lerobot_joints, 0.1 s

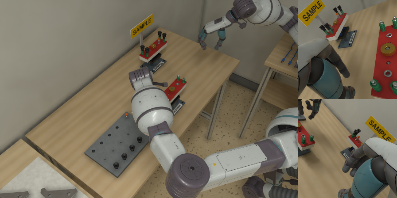R joints 128 41 -63 116 80 -86 39, 679 -36 239, 0 0 -100, 83 56 0, 40, tips 22 27 153, 34 88 155, 9 89 154. L joints -23 111 64 101 114 -53 -19, 751 348 129, 3 -5 -100, -70 71 -5, 11, tips 21 -36 153, 23 -81 155, 9 -54 93. Torso joints 283. Camera 92 997 1123, 47 -47 -75, -71 -71 0
{"right_j1.pos": 128.1, "right_j2.pos": 41.0, "right_j3.pos": -63.1, "right_j4.pos": 115.5, "right_j5.pos": 79.9, "right_j6.pos": -86.5, "right_j7.pos": 39.4, "right_grip.pos": 34, "right_thumb_x.pos": 21.6, "right_thumb_y.pos": 27.4, "right_thumb_z.pos": 153.0, "right_index_x.pos": 34.1, "right_index_y.pos": 87.8, "right_index_z.pos": 154.7, "right_middle_x.pos": 8.9, "right_middle_y.pos": 88.8, "right_middle_z.pos": 154.4, "left_j1.pos": -23.3, "left_j2.pos": 111.0, "left_j3.pos": 64.3, "left_j4.pos": 101.4, "left_j5.pos": 114.1, "left_j6.pos": -53.1, "left_j7.pos": -19.5, "left_grip.pos": 10, "left_thumb_x.pos": 21.1, "left_thumb_y.pos": -35.7, "left_thumb_z.pos": 153.1, "left_index_x.pos": 22.9, "left_index_y.pos": -81.1, "left_index_z.pos": 155.2, "left_middle_x.pos": 8.9, "left_middle_y.pos": -54.0, "left_middle_z.pos": 92.5, "t1.pos": 282.7}

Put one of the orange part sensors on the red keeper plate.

{"right_j1.pos": 128.1, "right_j2.pos": 41.0, "right_j3.pos": -63.2, "right_j4.pos": 115.5, "right_j5.pos": 79.9, "right_j6.pos": -86.5, "right_j7.pos": 39.4, "right_grip.pos": 34, "right_thumb_x.pos": 21.5, "right_thumb_y.pos": 27.6, "right_thumb_z.pos": 153.0, "right_index_x.pos": 34.1, "right_index_y.pos": 87.8, "right_index_z.pos": 154.7, "right_middle_x.pos": 8.9, "right_middle_y.pos": 89.2, "right_middle_z.pos": 154.8, "left_j1.pos": -20.8, "left_j2.pos": 105.9, "left_j3.pos": 61.2, "left_j4.pos": 104.6, "left_j5.pos": 106.6, "left_j6.pos": -51.7, "left_j7.pos": -11.2, "left_grip.pos": 10, "left_thumb_x.pos": 21.2, "left_thumb_y.pos": -36.1, "left_thumb_z.pos": 153.2, "left_index_x.pos": 22.8, "left_index_y.pos": -80.8, "left_index_z.pos": 155.1, "left_middle_x.pos": 8.8, "left_middle_y.pos": -53.7, "left_middle_z.pos": 92.1, "t1.pos": 282.8}
